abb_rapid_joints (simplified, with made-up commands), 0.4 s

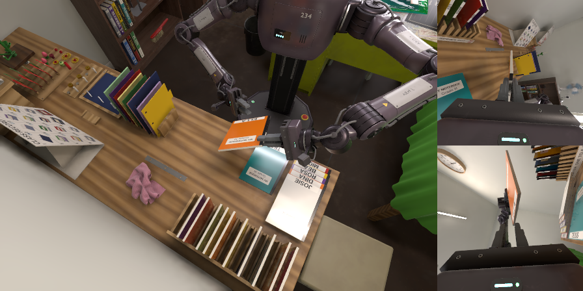R joints 20 56 -83 111 54 37 -45, 413 -69 146, 52 68 51, 38 35 -86, 20. L joints 99 50 -94 91 -31 39 -44, 587 42 274, 12 -89 -44, -43 -45 79, 6. Torso joints 623. Base. Camera 929 99 950, -37 -23 -90, -40 92 -8
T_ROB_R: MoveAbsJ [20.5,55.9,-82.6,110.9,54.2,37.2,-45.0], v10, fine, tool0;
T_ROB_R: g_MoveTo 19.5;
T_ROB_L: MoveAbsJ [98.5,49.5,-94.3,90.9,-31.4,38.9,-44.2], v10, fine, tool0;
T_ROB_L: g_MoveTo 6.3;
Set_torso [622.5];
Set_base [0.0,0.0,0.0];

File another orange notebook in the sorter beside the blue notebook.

T_ROB_R: MoveAbsJ [18.3,51.8,-88.7,112.0,52.1,25.2,-54.9], v200, fine, tool0;
T_ROB_L: MoveAbsJ [103.2,53.6,-97.9,99.2,-30.1,21.4,-45.9], v100, fine, tool0;
T_ROB_L: g_MoveTo 0.3;
Set_torso [623.7];
Set_base [0.0,0.1,0.0];
